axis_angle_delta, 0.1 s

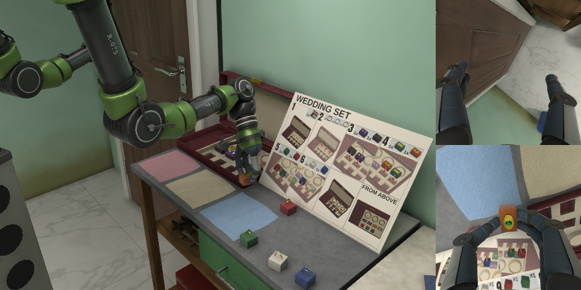R 455 -358 886, 2 3 -100, 58 81 3, 23, tips 0 -20 145, 12 20 146, -12 20 147. L 597 221 955, 48 0 -88, -88 0 -48, 126, tips 0 75 145, 12 -74 147, -12 -74 147. Camera -424 -798 1514, 75 46 -47, 51 -86 -4

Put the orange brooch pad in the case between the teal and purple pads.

right position: 0.8 1.3 0.2; rotation: 0.00 0.01 1.00 12.0; gripper: 0.8; thumb: 0.0 1.1 -0.4; index: 0.0 -0.9 -0.3; middle: 0.0 -1.0 -0.3
left position: 0.0 0.0 0.0; rotation: -0.13 -0.99 -0.11 0.1
